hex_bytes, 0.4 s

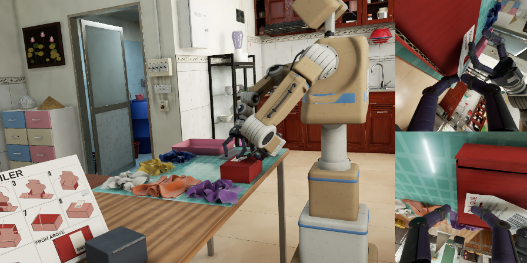R 142 394 1649, -35 85 -40, 89 16 -43, 38, tips 0 -28 146, 0 27 145. L 239 378 1595, -18 40 90, -51 -82 27, 0, tips 0 7 145, 0 -10 146. Base. Camera 1287, -1 16 99, 100 7 0

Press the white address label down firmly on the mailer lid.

800800800800800800AD28008008008008048117F8841803800800800B9C80088F80D80071780C800800800
